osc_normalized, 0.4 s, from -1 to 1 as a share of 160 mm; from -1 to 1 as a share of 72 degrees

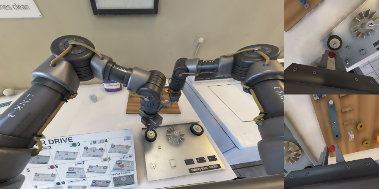R 562 -251 93, 1 0 -100, 99 -12 1, 21. L 377 -68 136, 0 1 -100, -78 -63 0, 21. Base. Camera 132 -10 613, 72 -6 -69, -9 -100 0

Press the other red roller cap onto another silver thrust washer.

[-0.544, -0.396, 0.111, -0.004, 0.001, 0.000, 0.80, -0.021, -0.074, -0.022, 0.000, 0.000, 0.000, 0.80, 0.000, 0.000, 0.000]
